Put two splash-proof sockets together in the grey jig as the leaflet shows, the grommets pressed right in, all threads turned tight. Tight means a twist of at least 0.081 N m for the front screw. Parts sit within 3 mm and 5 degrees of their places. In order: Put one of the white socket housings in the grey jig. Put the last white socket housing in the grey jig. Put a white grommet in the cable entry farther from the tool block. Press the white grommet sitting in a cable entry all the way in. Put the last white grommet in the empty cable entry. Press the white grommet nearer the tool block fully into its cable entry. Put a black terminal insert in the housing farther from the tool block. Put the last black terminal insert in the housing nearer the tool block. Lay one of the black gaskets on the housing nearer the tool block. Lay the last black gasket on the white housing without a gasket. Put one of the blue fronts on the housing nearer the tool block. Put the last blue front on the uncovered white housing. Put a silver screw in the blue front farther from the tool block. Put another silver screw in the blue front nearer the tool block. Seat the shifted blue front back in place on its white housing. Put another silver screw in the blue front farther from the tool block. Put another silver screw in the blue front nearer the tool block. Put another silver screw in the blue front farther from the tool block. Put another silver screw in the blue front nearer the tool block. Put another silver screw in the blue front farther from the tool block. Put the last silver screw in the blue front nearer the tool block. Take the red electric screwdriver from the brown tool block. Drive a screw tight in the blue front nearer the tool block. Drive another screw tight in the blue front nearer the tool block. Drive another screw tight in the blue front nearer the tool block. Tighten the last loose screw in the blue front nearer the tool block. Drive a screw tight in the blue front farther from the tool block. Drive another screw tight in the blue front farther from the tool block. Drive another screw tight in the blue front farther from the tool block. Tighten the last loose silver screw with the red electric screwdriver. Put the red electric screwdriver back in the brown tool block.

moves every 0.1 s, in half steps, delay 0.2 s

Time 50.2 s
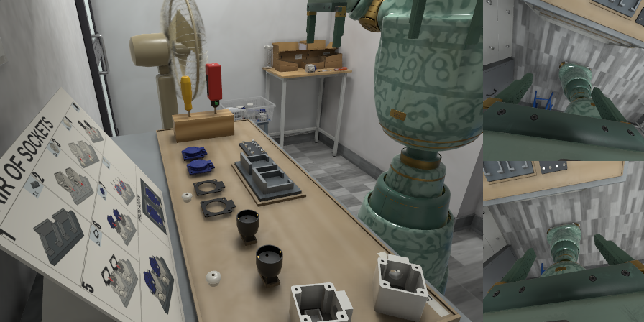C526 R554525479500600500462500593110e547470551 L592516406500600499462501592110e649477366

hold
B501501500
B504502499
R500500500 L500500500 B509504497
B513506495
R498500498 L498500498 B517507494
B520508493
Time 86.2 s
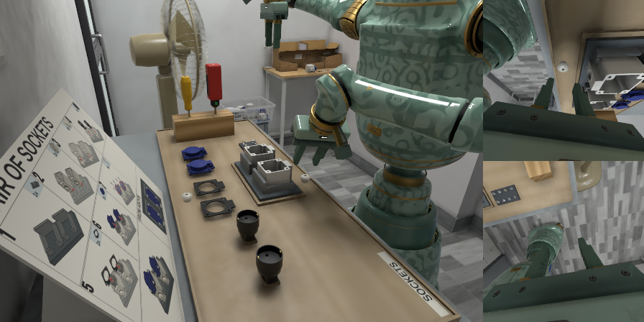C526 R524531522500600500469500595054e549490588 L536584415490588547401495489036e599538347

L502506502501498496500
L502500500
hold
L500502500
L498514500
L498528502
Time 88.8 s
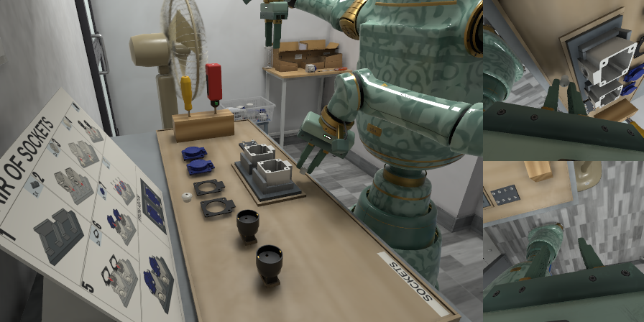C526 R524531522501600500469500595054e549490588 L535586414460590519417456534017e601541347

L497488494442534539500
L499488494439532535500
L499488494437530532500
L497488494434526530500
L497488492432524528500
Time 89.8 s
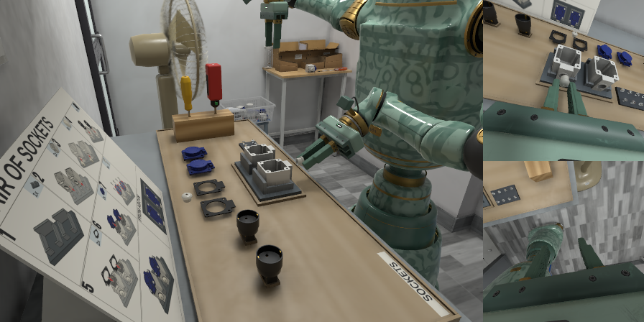C526 R524531522501600500469500595054e549490588 L532582411418551473468499595017e594550356

hold
hold
L498512500
L498522500e494498503
L498522500
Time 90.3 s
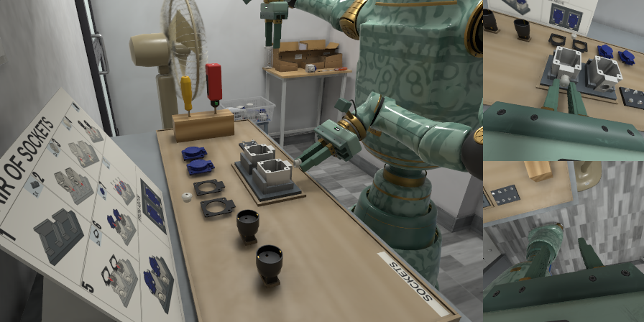C526 R524531522500600500469500595054e549490588 L531583410417550473469500595017e594550356

L496514499
L496508499
L496502499
L493500497
L491498497
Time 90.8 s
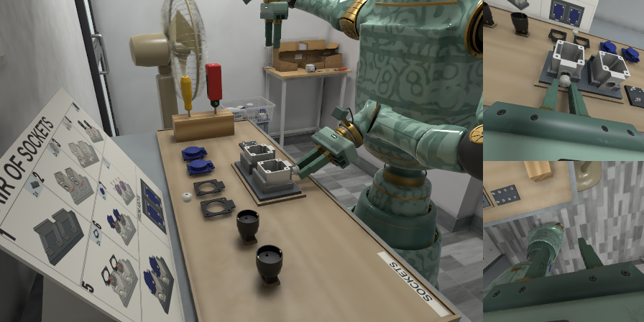C526 R524531522501600500469500595054e549490588 L530587410417550473469500595021e593549356

L489498496
L489498496
L489500496
L489500496
L491498497
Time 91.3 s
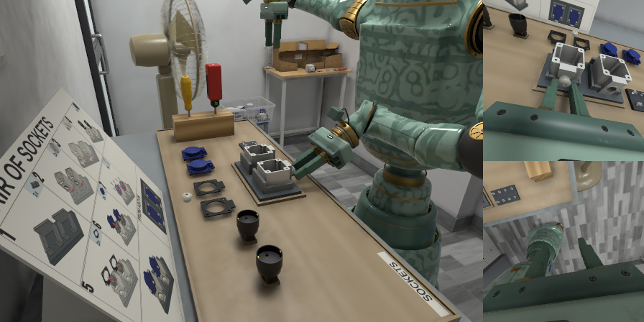C526 R524531522501600500469500595054e549490588 L527587409418550473469500595022e592548356

hold
L496498499500500500500
hold
hold
L496498499500500502510
hold
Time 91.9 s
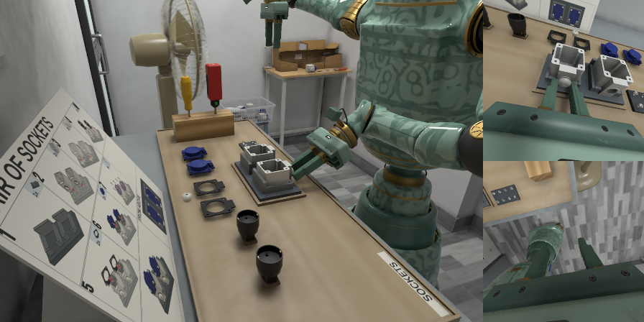C526 R524531522500600500469500595054e549490588 L526587409418551473469500595022e592548356

L498500500500500500500
hold
L504500501
L517502505
L530502509
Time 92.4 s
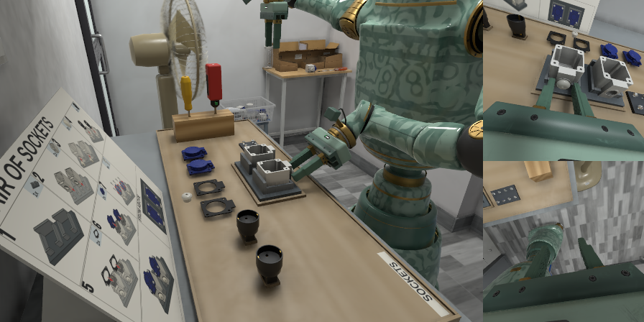C526 R524531522501600500469500595054e549490588 L526587409418550473469500595032e592548356

L523500506
L511500502
Le494496501
hold
hold
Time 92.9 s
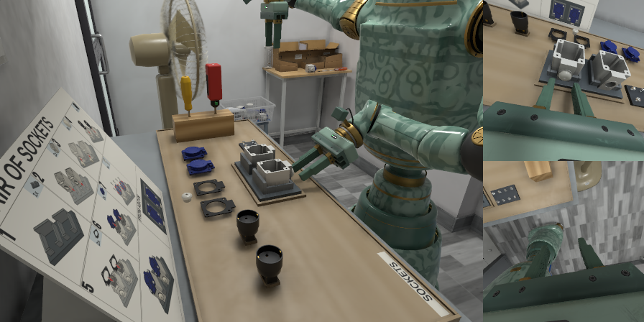C526 R524531522501600500469500595054e549490588 L530587410418550473469500595032e593550356

L500500500500500500468
hold
hold
hold
L500498500
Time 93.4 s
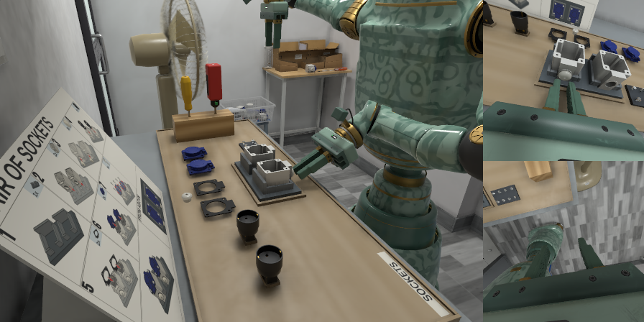C526 R524531522500600500469500595054e549490588 L530587410418550473469500595000e593550356

L494498499
L487498496
L485500495
L485500495
L480498491
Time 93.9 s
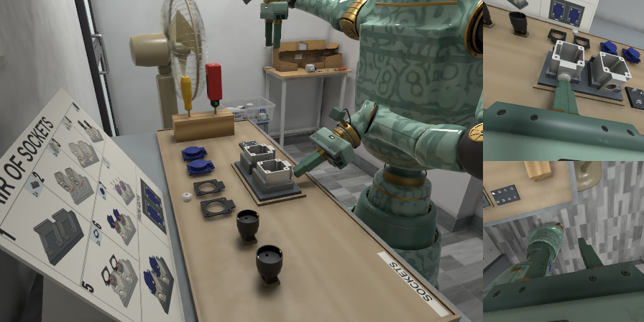C526 R524531522500600500469500595054e549490588 L528587410418550473469500595000e592549356

L478498490
L476498488
L474498488
hold
hold
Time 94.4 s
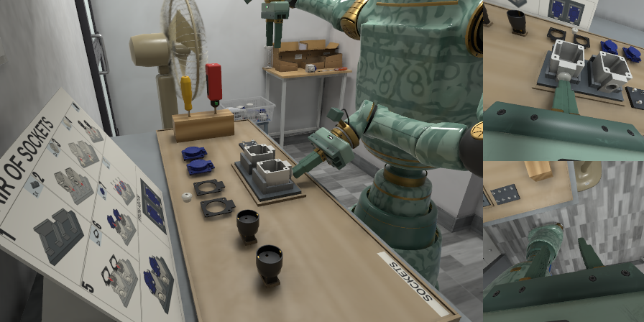C526 R525531522500600500469500595054e549490588 L528588410418551474470500595000e592548356

hold
L486498490
L497496494
L508500501e502504502
L519496505e504504501
L519474507e504500499
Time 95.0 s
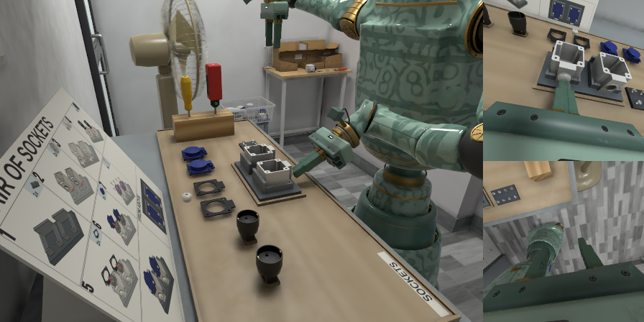C526 R524531522501600500469500595054e549490588 L528587409418550473469500595000e593549356

L511450502498502498500e499492496
L493432497486508492500e482474493
L479426494473516485500e468454493
L462442491459526477500e460436493
L449468489450534472500e459428495
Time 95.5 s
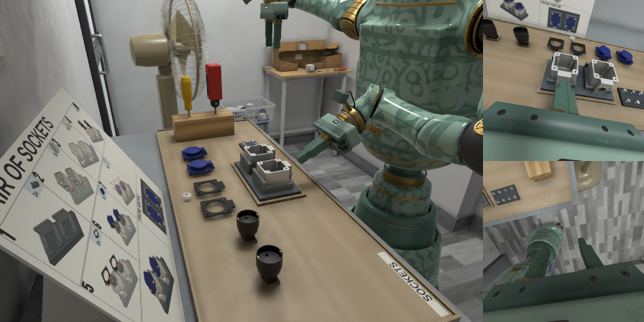C526 R524531522501600500469500595054e549490588 L529574410419552473475511596000e590544355

L443488486446538469500e463430498
L442496484445540467536e468434502
L445500486447542467500e470440505
L445500486449544466500
L443500486450546468500
